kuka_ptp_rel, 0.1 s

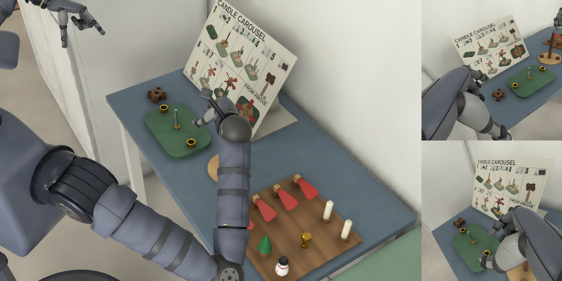R joints 12 56 7 122 84 -64 46, 485 -243 979, 5 76 -65, 100 -3 5, 25, tips 15 17 124, 16 71 125, 6 43 73, -10 40 65, -21 39 59. L joints 65 50 -36 90 102 -79 -3, 559 212 1029, -15 -40 -90, -74 66 -17, 72, tips 15 12 123, 15 -105 124, 6 -44 74, -10 -40 66, -21 -39 60. Torso joints 595. Base. Camera -324 -739 1838, 61 36 -71, 50 -87 -1

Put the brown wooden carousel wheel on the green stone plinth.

R: PTP_REL {A1 1.53, A2 1.39, A3 -1.45, A4 -0.63, A5 -1.88, A6 -0.60, A7 -1.12}
R: GRIP(22.9)
R: SET_thumb({thumb_x -1.0, thumb_y -14.4, thumb_z 1.8})
R: SET_index({index_x -1.6, index_y 15.7, index_z 2.4})
R: SET_middle({middle_x 0.2, middle_y -0.1, middle_z 1.2})
R: SET_ring({ring_x 0.0, ring_y -0.2, ring_z 1.4})
R: SET_little({little_x -0.1, little_y 0.5, little_z 1.3})
L: GRIP(71.7)
